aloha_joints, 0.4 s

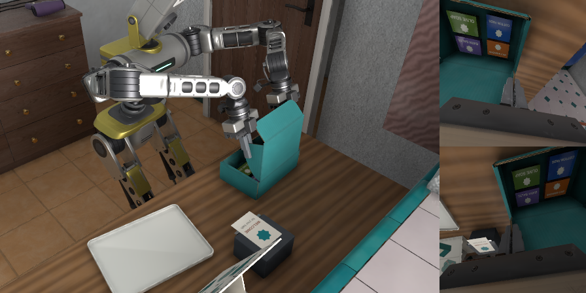R joints 120 22 -115 91 -82 69 68, 533 -83 155, 36 -2 -93, 5 100 0, 2. L joints 103 34 -92 92 -96 82 54, 546 128 154, 36 -4 -93, 10 100 0, 2. Torso joints 330. Base. Camera 1043 -920 928, -47 64 -61, 79 61 3
[1.798, 0.585, -1.610, 1.600, -1.678, 1.424, 0.934, 0.02, 2.096, 0.380, -2.008, 1.581, -1.429, 1.210, 1.190, 0.02, 0.330, 0.000, 0.000, 0.000]

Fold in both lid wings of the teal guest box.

[1.797, 0.620, -1.647, 1.777, -1.853, 1.385, 1.217, 0.00, 2.161, 0.348, -2.091, 1.731, -1.576, 1.143, 1.514, 0.00, 0.330, 0.000, 0.000, 0.000]
